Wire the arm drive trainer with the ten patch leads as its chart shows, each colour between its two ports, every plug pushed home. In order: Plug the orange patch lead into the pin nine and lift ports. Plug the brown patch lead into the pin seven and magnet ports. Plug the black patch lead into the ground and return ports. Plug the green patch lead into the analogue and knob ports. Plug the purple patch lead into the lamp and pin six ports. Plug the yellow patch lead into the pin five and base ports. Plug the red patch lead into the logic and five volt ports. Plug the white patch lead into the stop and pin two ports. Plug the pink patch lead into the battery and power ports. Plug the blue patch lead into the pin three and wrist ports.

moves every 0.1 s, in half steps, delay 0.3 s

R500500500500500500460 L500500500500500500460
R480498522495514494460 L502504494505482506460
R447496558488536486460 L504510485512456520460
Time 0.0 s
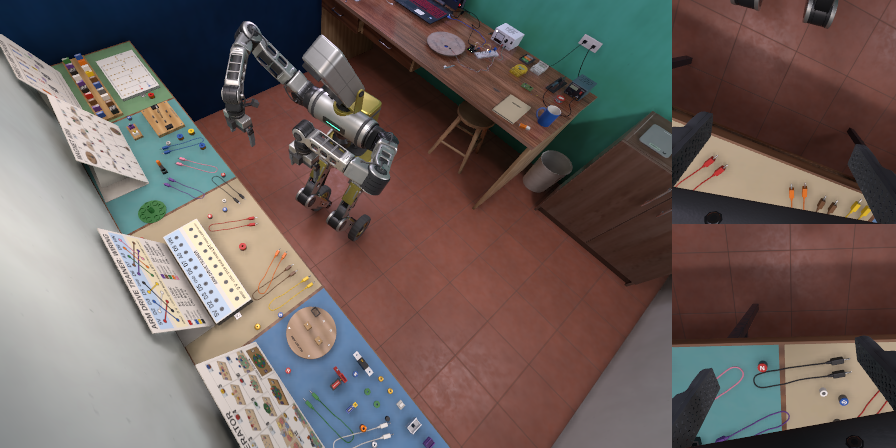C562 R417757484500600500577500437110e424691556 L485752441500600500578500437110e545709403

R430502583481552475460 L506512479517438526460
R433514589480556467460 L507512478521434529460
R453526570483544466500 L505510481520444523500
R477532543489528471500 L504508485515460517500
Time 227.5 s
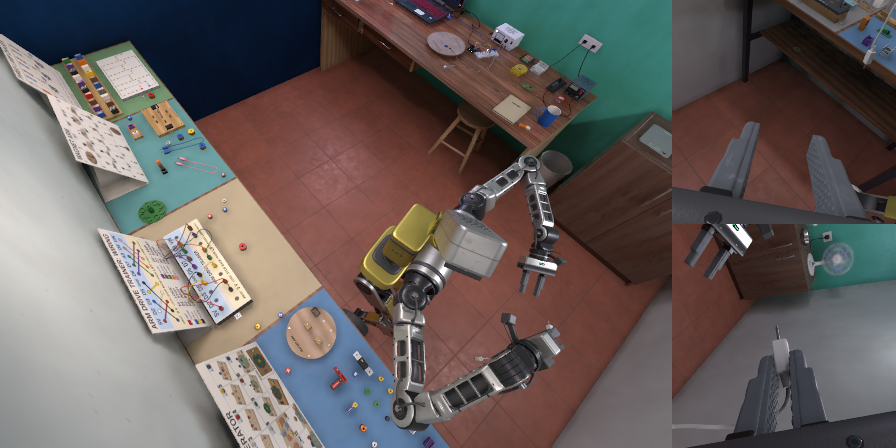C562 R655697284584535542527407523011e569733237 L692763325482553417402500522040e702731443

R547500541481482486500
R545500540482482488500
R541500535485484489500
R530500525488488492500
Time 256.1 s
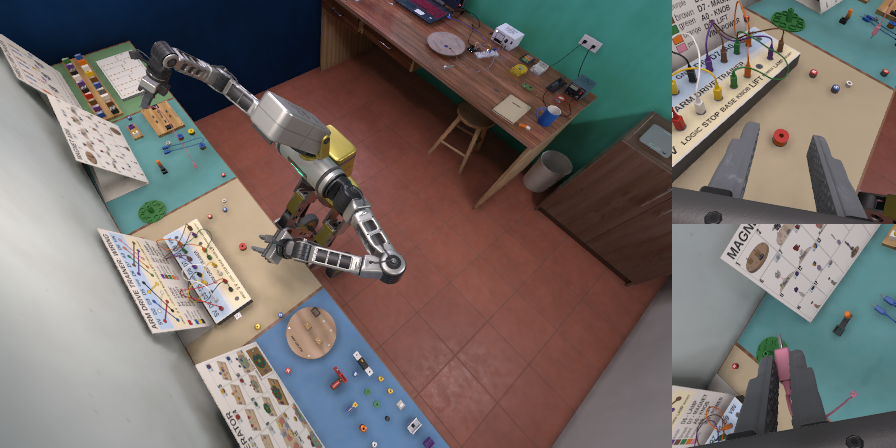C562 R344707468443579477505531595011e393717524 L445763366423553535542500591040e559730334

R576490399488492495500e491468458
R578492398488494495500e494466452
R578492398488494495500
R578492398488492495500
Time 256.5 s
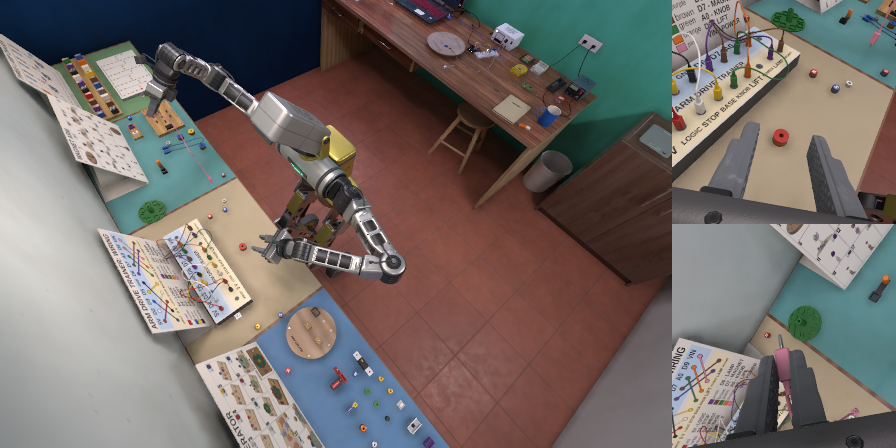C562 R359701449446578468501539592011e392709515 L445763366423553535542500591040e559730334

R578494398488492495500
R578492398490494496500e504462435
R578492398489494498500e511460433
R579490399487492497500e513464430
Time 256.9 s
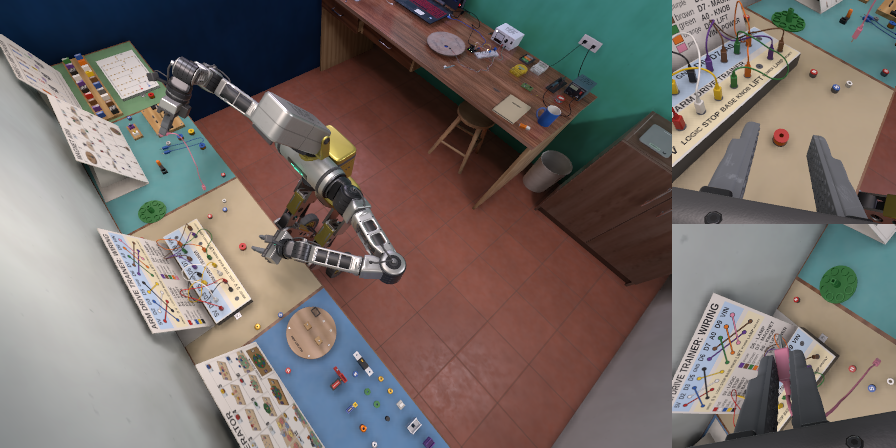C562 R373699430450577460499546589011e391703506 L445763366423553535542500591040e559731334

R578492398488492495500e514468425
R569494409490494496500e518472431
R553494430491496498500
R541494446491496498500
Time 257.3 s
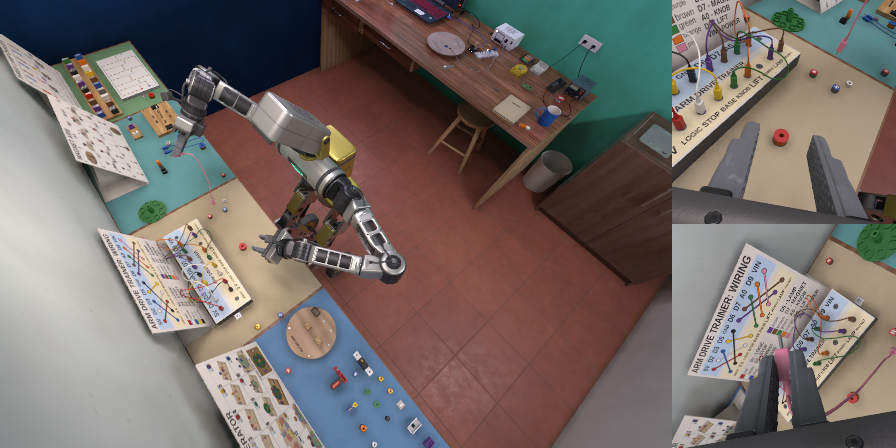C562 R392697405455574450496554584011e393693487 L445763366423553535542500591040e559730334

R539494452494496498500
R538496453494496498500
R532496457496496499500
R522498469496498499500
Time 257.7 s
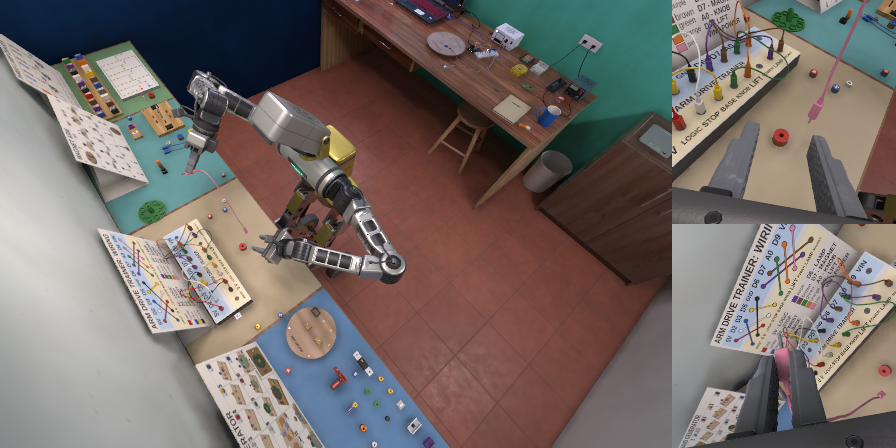C562 R403696391458572445494559581011e397690476 L445763366423553535542500591040e559731334

hold
hold
hold
R500500500
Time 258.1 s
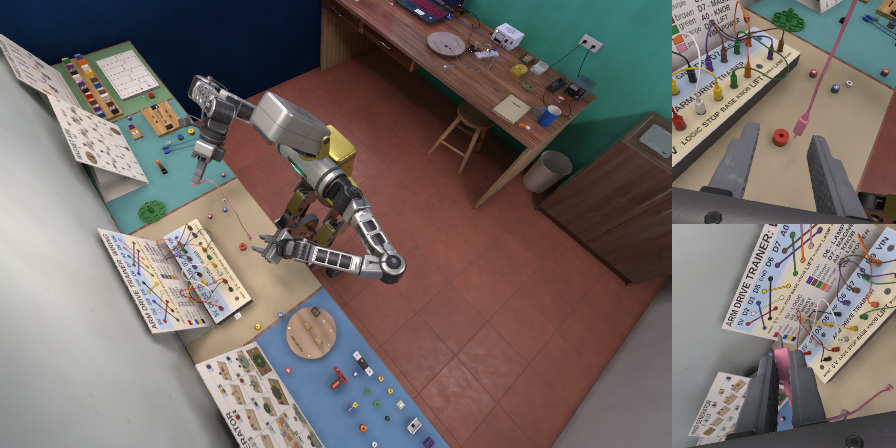C562 R409696383460571442493561579011e399689471 L445763366423553535542500591040e559731334

hold
hold
hold
hold
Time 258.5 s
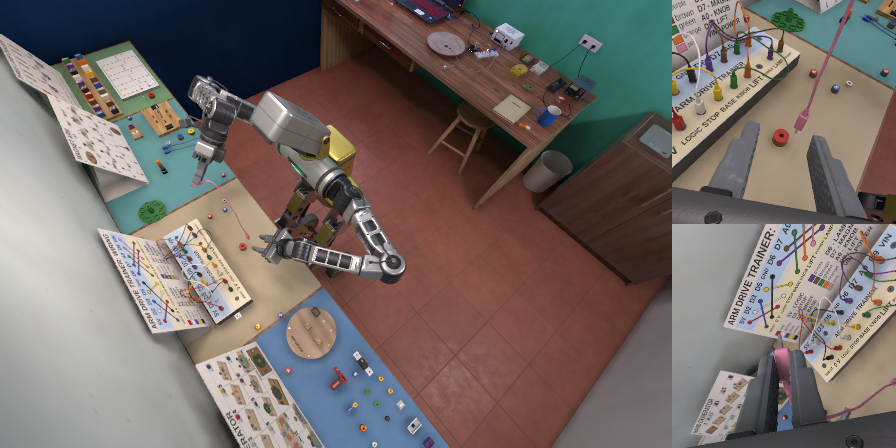C562 R409696383460571442493561579011e399689471 L445763366423553535542500591040e559731334

hold
hold
hold
hold
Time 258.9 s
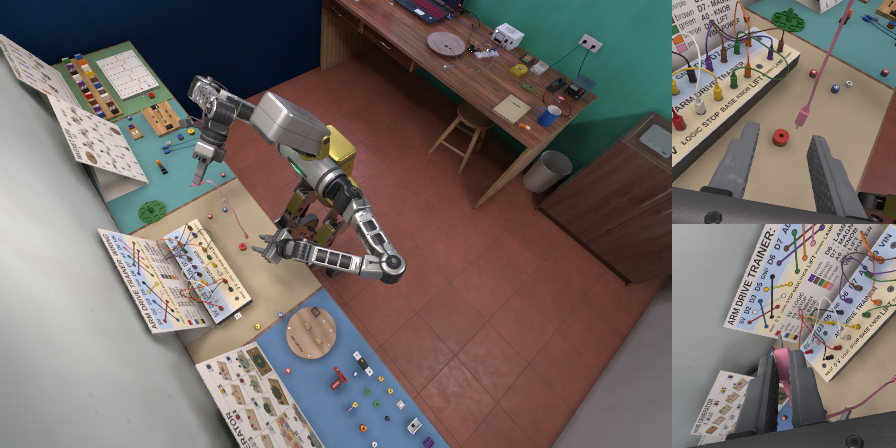C562 R409696383460571442493561579011e399689471 L445763366423553535542500591040e559731334

hold
hold
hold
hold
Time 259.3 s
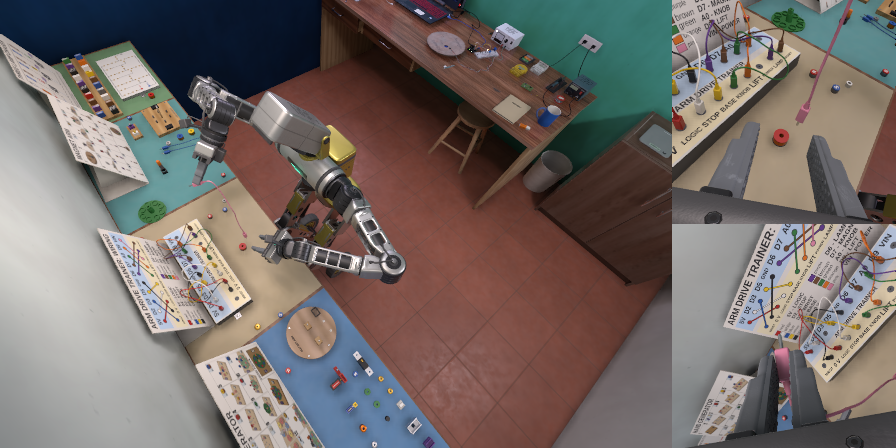C562 R409696383460571442493561579011e399689471 L445763366423553535542500591040e559731334

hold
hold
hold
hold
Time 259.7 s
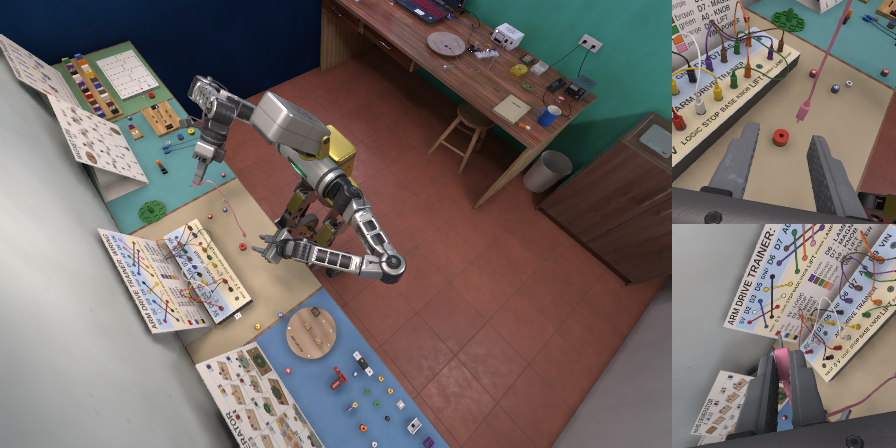C562 R409696383460571442493561579011e399689471 L445763366423553535542500591040e559731334

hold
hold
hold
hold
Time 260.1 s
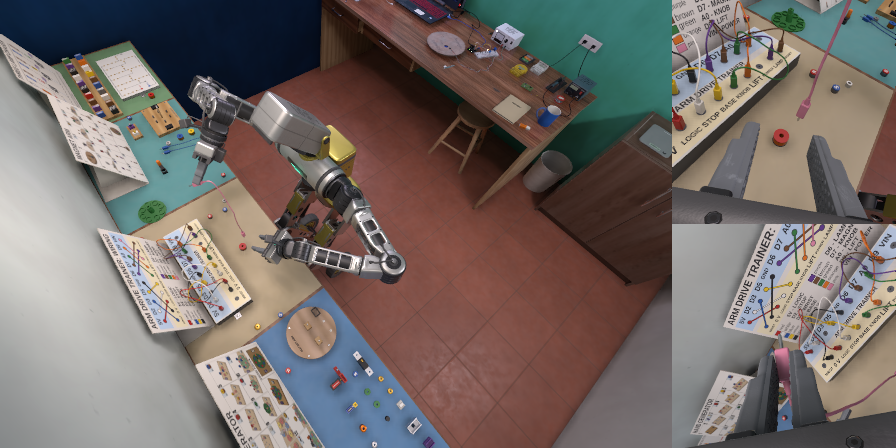C562 R409696383460571442493561579011e399689471 L445763366423553535542500591040e559731334

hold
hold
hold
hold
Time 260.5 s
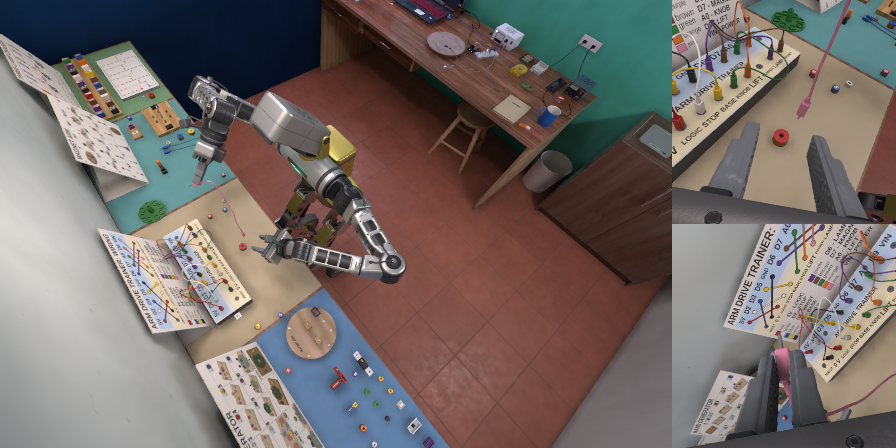C562 R409696383460571442493561579011e399689471 L445763366423553535542500591040e559731334

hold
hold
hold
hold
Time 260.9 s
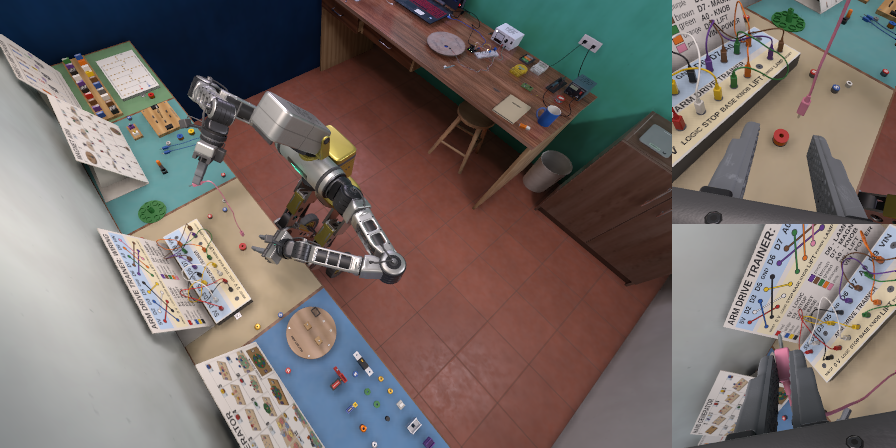C562 R409696383460571442493561579011e399689471 L445763366423553535542500591040e559731334

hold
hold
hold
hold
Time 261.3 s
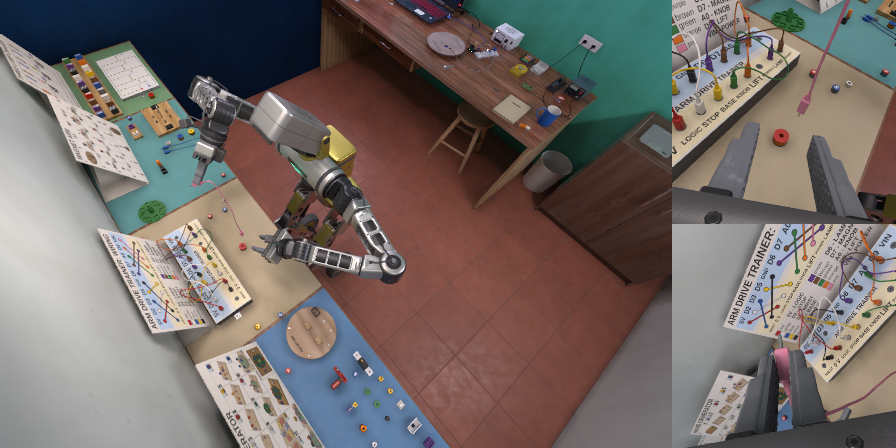C562 R409696383460571442493561579011e399689471 L445763366423553535542500591040e559731334

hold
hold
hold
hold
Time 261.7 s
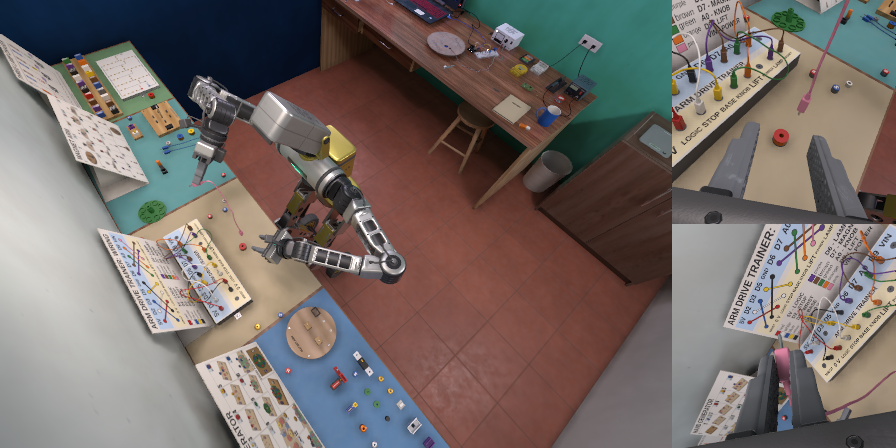C562 R409696383460571442493561579011e399689471 L445763366423553535542500591040e559731334

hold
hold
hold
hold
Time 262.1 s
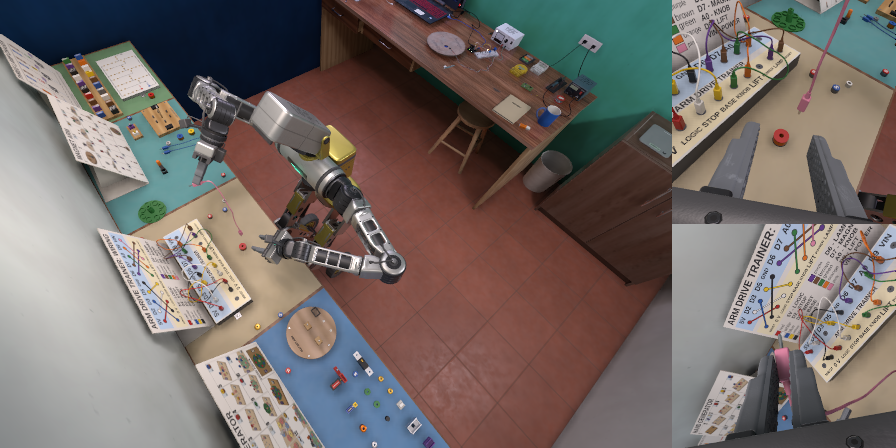C562 R409696383460571442493561579011e399689471 L445763366423553535542500591040e559731334

L478534523491506489500
L454568544483514477500
L440582557480518472500
L440572554481516476500
L443546548486510485500
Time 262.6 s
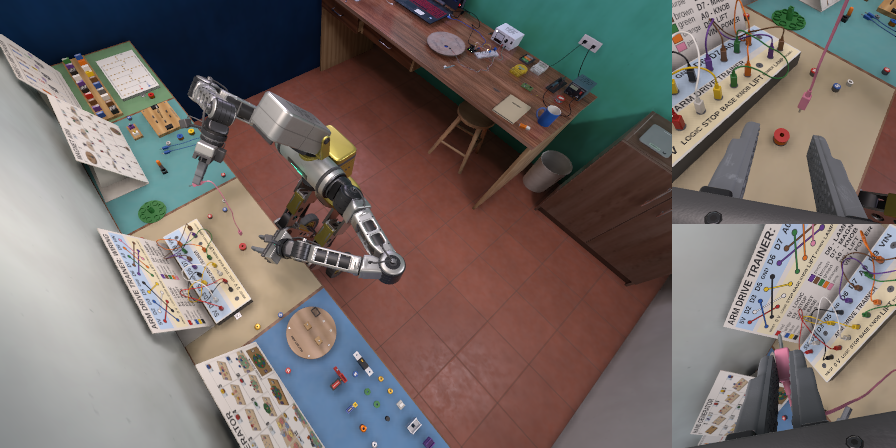C562 R410696383460571442493561579011e399689471 L444765368425556535543501590040e555729333

L443522541494504492500e403470506
L454508532
L465504522498500499500
L481502513
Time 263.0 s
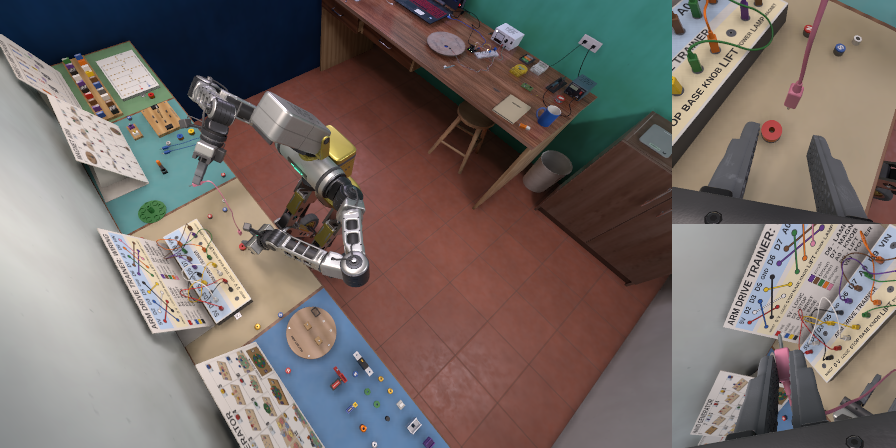C562 R409696383460571442493561579011e399689471 L430780380440572534554505584040e521719329

hold
hold
hold
hold
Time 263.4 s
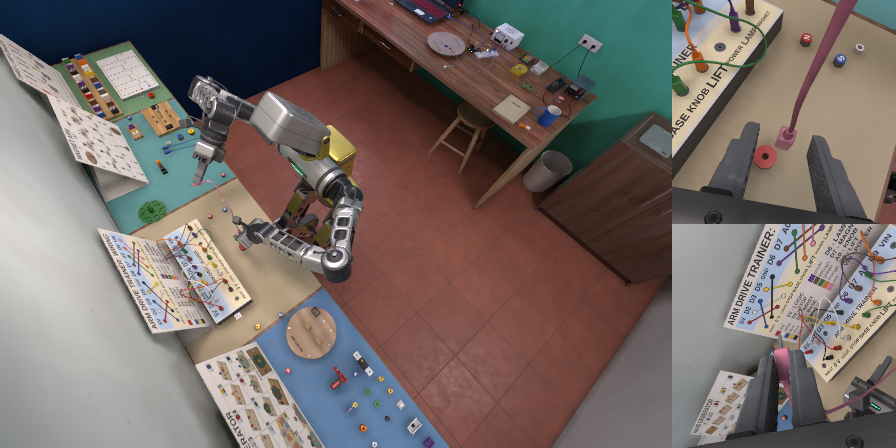C562 R409696383460571442493561579011e399689471 L423781384441573534554505584040e514717330

L496498502
L495498503502502501500
L495498503
hold
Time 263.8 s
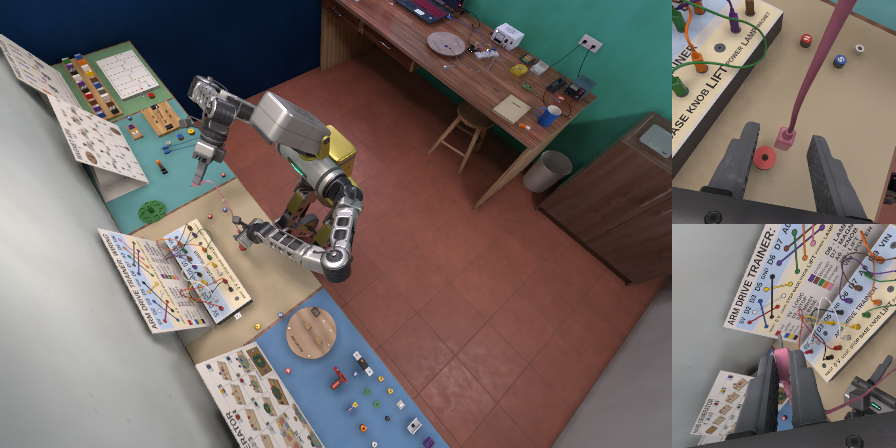C562 R409696383460571442493561579011e399689471 L423781384441573534554505584040e514717330

L500500500
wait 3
L500500500500500500460
hold
hold
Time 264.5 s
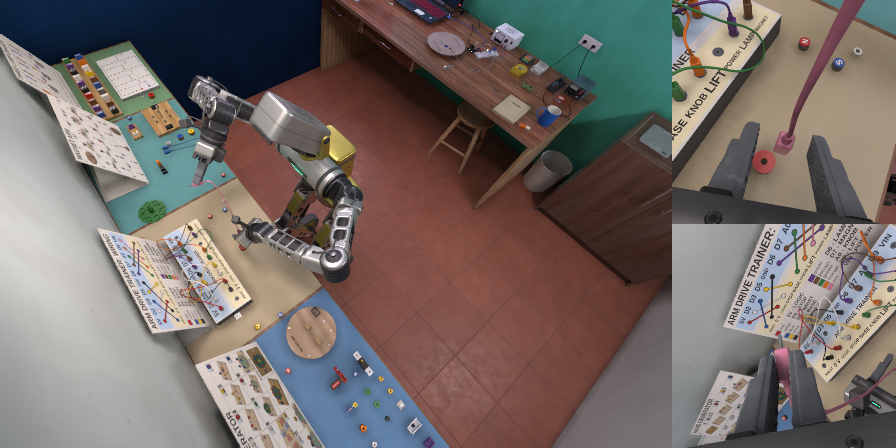C562 R409696383460571442493561579011e399689471 L423781385441573535555504584040e514718330

hold
hold
hold
hold
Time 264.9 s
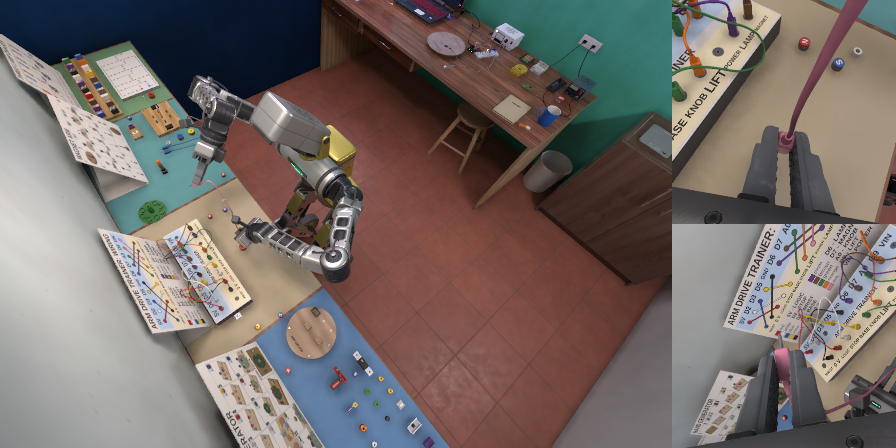C562 R409696383460571442493561579011e399689471 L423781385441573535555504584011e514718330

hold
R479518506495508490500
R440548511484522473500e460538540
R408572518474532459500
R399578521473534455500
